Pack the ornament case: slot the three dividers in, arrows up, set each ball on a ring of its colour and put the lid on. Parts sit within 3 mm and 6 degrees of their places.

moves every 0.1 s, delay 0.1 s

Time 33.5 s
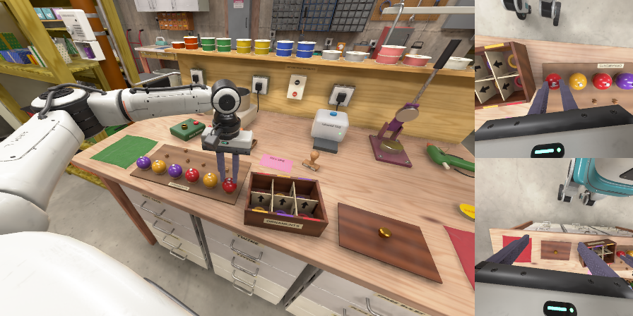C540 R583537259500600500412500547128e616499199 L492602344500600500402500518028e419537327

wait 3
L500500500500500500497
hold
hold
L501487500
L503472498
L512462494
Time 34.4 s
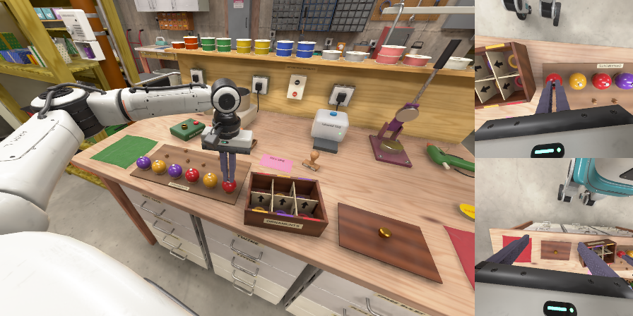C540 R583537259500600500412500547128e616499199 L492600344500600500402500518009e419536327

L522461489
L533468483
L540477479e538483505
L544486477
L545492477
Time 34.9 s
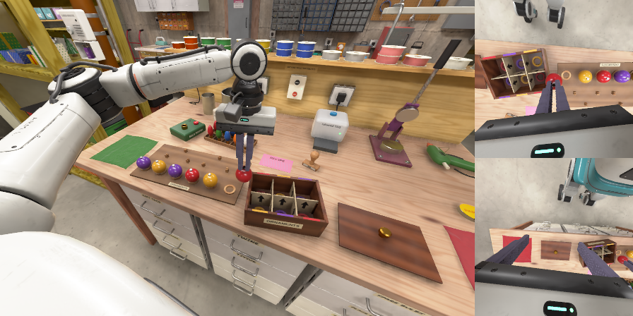C540 R583537259500600500412500547128e616499199 L506582337500600500402500518009e432528330

L546497476
L546499476
L546500476
L545501477e542496491
L539502479e537497490
